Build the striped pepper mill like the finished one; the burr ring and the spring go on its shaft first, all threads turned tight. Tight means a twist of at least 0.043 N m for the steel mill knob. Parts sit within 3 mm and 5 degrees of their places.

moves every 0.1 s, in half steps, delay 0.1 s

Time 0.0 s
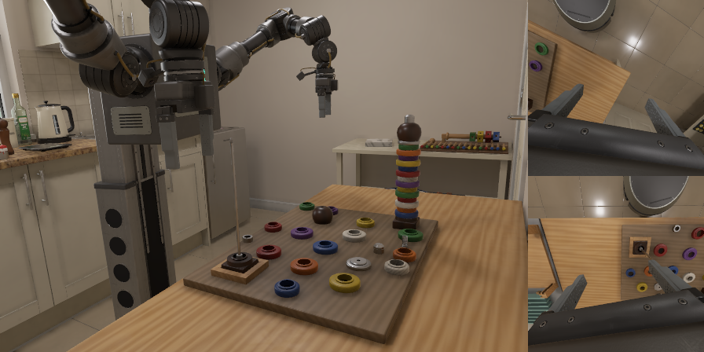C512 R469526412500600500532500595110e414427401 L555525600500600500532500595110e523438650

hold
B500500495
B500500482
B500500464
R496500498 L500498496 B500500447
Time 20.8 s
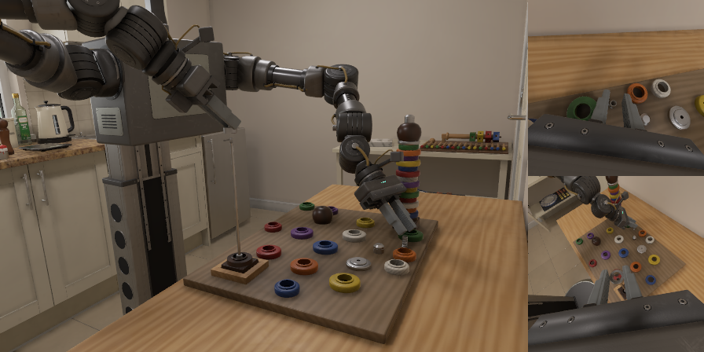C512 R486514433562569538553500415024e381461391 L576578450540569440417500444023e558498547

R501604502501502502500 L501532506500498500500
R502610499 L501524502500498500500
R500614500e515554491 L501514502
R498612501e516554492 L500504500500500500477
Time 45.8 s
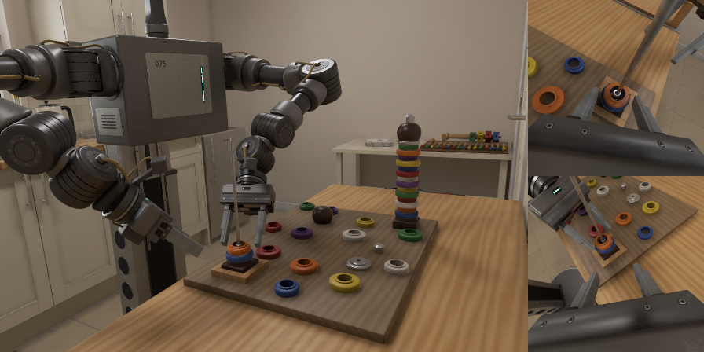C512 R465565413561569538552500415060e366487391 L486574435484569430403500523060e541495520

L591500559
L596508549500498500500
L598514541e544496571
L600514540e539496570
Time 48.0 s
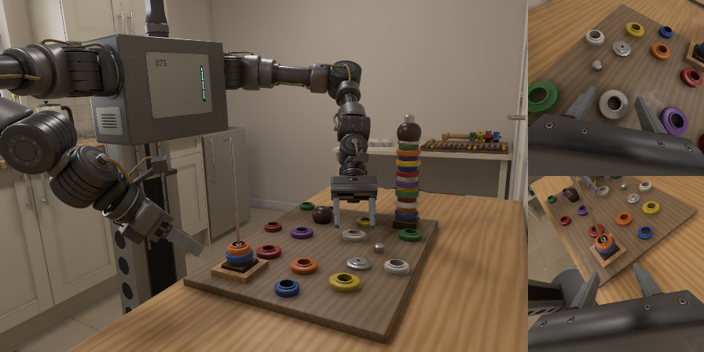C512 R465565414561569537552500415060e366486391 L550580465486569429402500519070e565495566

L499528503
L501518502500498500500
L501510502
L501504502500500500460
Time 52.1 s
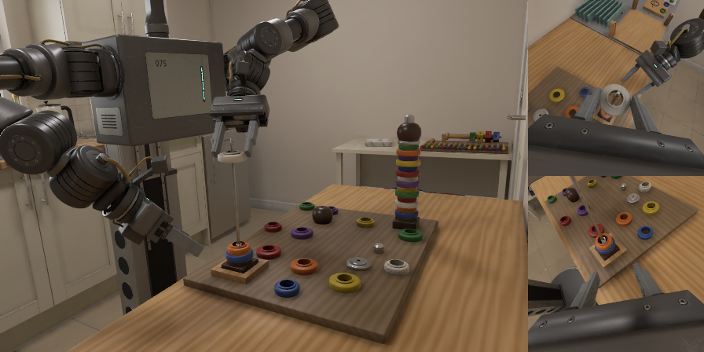C512 R465565414561569537552500415060e366487391 L484530431483570430403500523053e537457520

L498604501
L501606502
L501604502
L501600502e499580491
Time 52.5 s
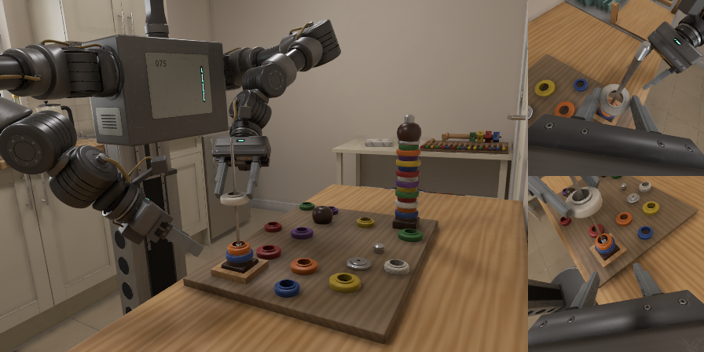C512 R465565414561569537552500415060e366487391 L484551431483570430403500523053e538473517

L498584501e496564493
L499566503
L501544502
L501528502
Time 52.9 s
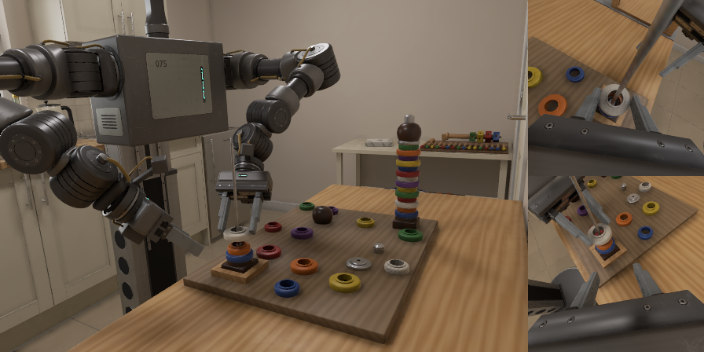C512 R465565414561569537552500415060e366487391 L483568431484570430403500523053e537487515

L502512499
L500504500500502500517
hold
hold
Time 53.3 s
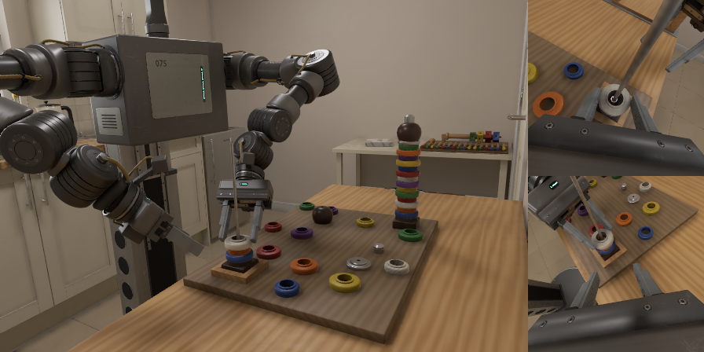C512 R465565414561569537552500415060e366487391 L484571431483569430403500523053e537490515

hold
hold
hold
hold
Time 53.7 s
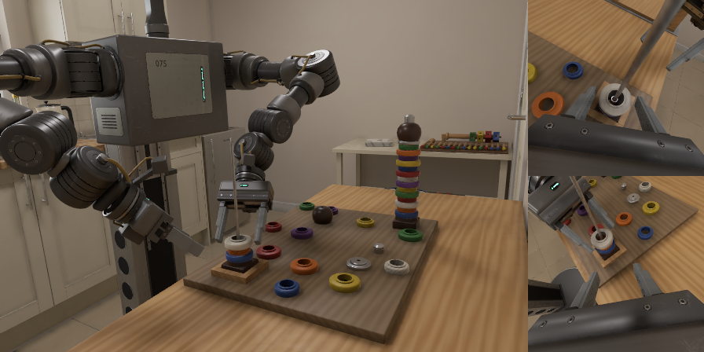C512 R465565414561569538552500415060e366487391 L484572431483570430403500524070e537490516

hold
L512490528
L529482555500496500500
L549482561500482500500
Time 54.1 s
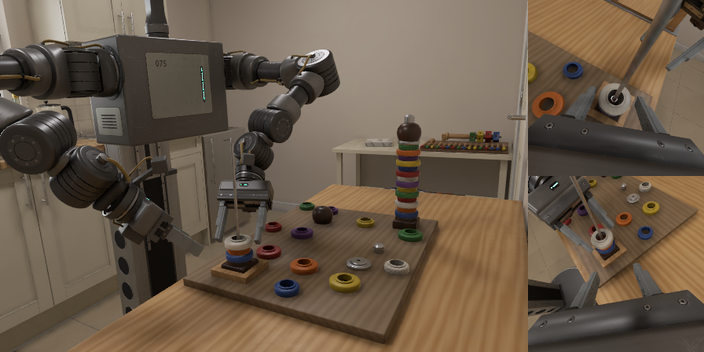C512 R465565413561569538552500415060e366487391 L484571432483570430403500524070e538490516

L561492549500470500492e529486532
L567500532500460500500
L569506523500458500500
L570508518500458500500
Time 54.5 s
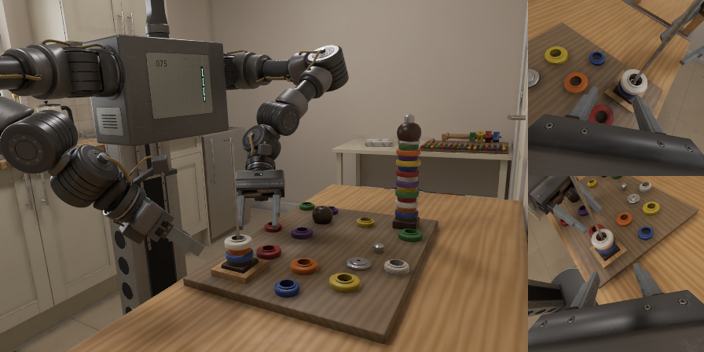C512 R465565414561569537552500415060e366487391 L495569443495569428400500507062e545487523

R501500506 L573508519500458500500
R502504534500498500500 L574508518500458500500
R502510567 L574508518500458500500
R502516595 L573508516500458500500
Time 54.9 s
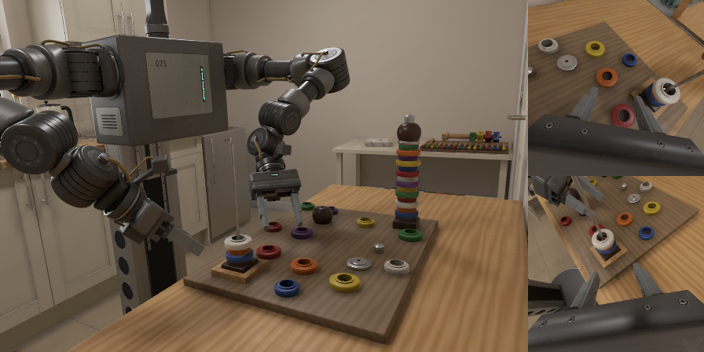C512 R465565416561569538552500415060e367487391 L509571446515569430402500478062e547488525

R507518611500498500500e535516492 L573508516502456499500e491508489
R518520621e559520489 L573510516502456499500e489510486
R531522619500498500500 L572510517500458500500
R546524613 L573510516499458498500
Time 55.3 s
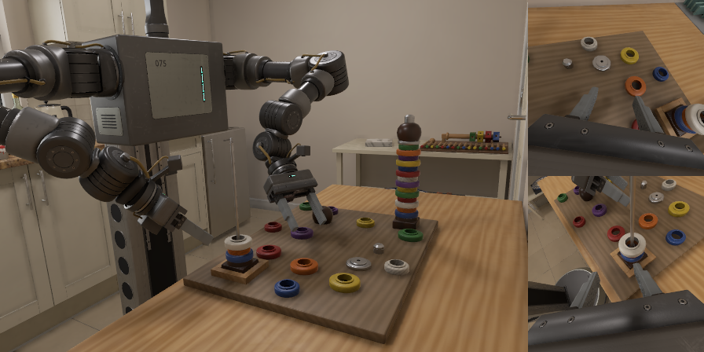C512 R467569436561569538554500416060e373490390 L524572449535570437413500451062e546490525

R559522607500498500500 L574510518499458498500
R566520600e630540505 L572508517502458499500
R573520596500498500500e639538515 L573508519502458499500
R576520592500498500500e635538525 L572508517500458500500
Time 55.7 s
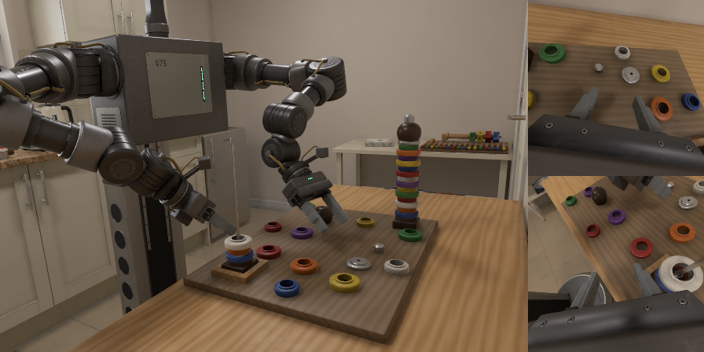C512 R478573457560570539554500416060e395498389 L538574453551569449430500429062e544494524

R577520594e631538534 L570510518500458500500
R577520594500498500500 L572508517500456500500e481508481
R575520590 L570508518500458500500e474492474
R563516576 L570508518500458500500e478494476
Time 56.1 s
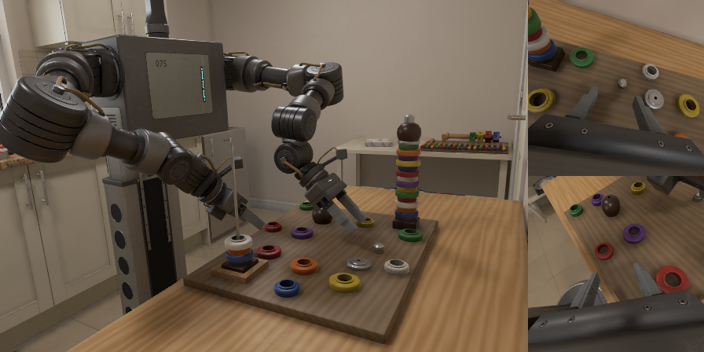C512 R493577476560570540556500417060e422505396 L552576456563570466453500412062e542497521

R548512559 L570508518502458499500
R528508537 L570508518502458499500
R513504518 L570508518500458500500
R503500505 L570508518499458498500
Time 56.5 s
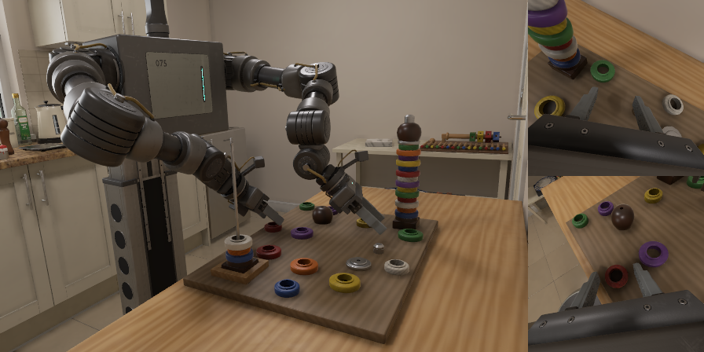C512 R503580488559570540556500417060e438510404 L566578459570570486480500402062e537498517

L569508516499460498500
L561506514500470500500
R500500500 L550504512500480500500
L533502508
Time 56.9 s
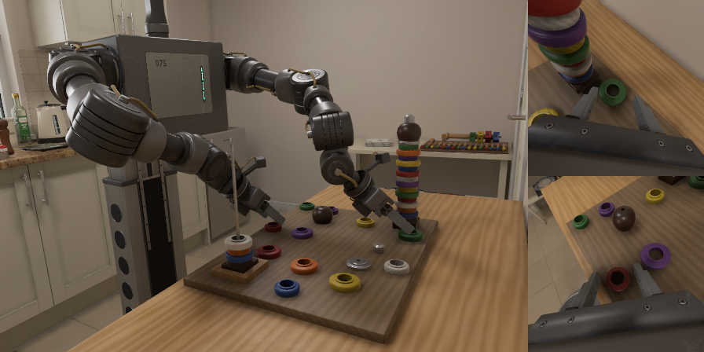C512 R504580489559570540556500417060e438510405 L579580463572570505506500400062e531502512

L518502506499496498500
hold
hold
L499500498500500500500
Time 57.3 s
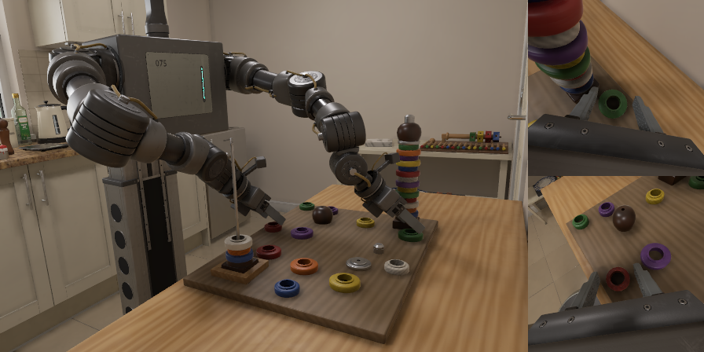C512 R504580489559570540556500417060e438510405 L584580464572569508511500401062e530503512

hold
hold
hold
R500512500500498500500
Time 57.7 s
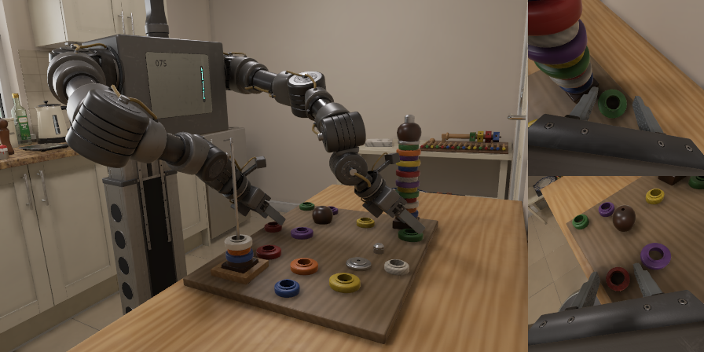C512 R504580489559570540556500417060e438510405 L584580464572569508511500401062e530503511

R498522501
R498526501500498500500
R498520501
R501512502
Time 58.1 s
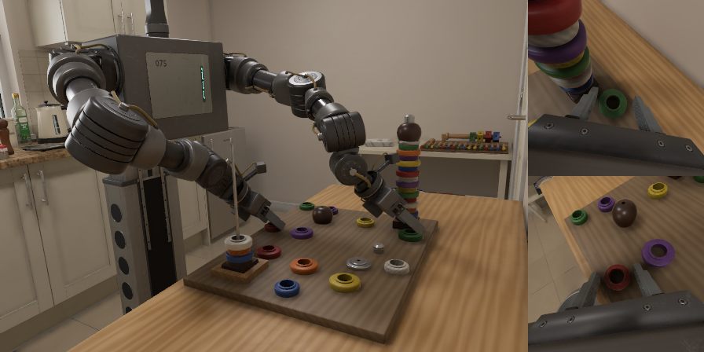C512 R503584489559570541557500418060e438513405 L584580464572569508511500401062e530503511

R501506502500500500460
R500502500500500500460
R498500501500502500460
R498500501500502500460
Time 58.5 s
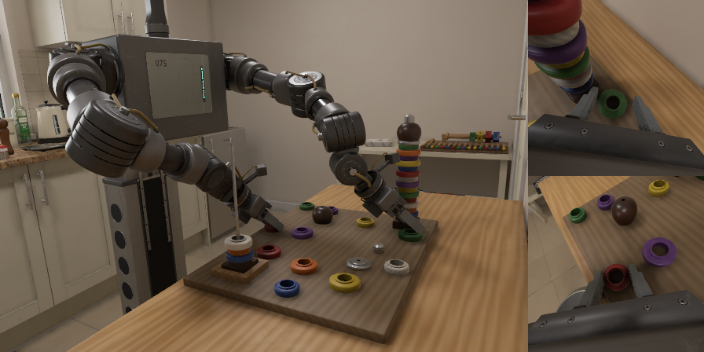C512 R504585489559570541557500418044e437514405 L584580464572569508511500401062e530503511

R498500501500500500490
R500500500500500500490
R502494499500500500490
R502468499
R501434497
